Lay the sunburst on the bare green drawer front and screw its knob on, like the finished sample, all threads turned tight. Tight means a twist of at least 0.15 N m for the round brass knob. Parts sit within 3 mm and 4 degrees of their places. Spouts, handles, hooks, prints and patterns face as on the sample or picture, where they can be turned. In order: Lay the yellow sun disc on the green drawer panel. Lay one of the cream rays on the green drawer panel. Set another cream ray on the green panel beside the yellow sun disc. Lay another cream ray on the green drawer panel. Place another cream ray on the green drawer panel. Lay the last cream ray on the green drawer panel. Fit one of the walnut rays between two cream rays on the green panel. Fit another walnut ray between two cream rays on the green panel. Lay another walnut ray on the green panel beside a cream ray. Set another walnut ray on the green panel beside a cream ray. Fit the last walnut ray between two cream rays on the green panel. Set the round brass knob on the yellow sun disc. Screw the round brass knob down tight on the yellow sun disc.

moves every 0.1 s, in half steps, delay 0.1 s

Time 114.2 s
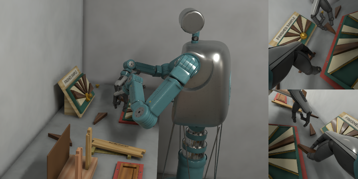C519 R496670695519596480429499429009t515530624i515563625m507545563e568636745 L490671650500600499584500445028t515483624i515423625m506457574e525644567

R532500483502462499500 L450500448500460500500
R532502483502462499500 L450500448500460500500
R530504484500464500500 L449500447498462501500
R530510484500464500500 L452500447498462501500
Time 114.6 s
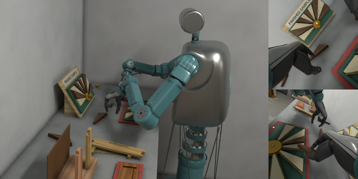C519 R503670692524596487452500412009t515530624i515563625m507545563e566636744 L479671638500600500596500472028t515483624i515423625m506457574e526643564

R530514484501464502500 L450500448500462500500
R523520488501472502500 L450500448500462500500
R515526491500484500500 L449500447498460501500
R507518496499492498500 L450500448499460503500e491492501
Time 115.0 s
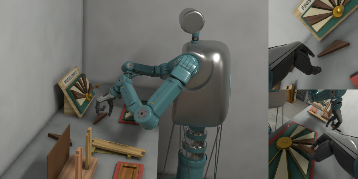C519 R508674689525597493473500404009t515530624i515563625m507545563e565636742 L469671627501600499600499500028t515483624i515423625m506457574e526643564

R502506499 L450500448501462502500
L451500446500462500500
L452500447500462500500
L451500450498462501500
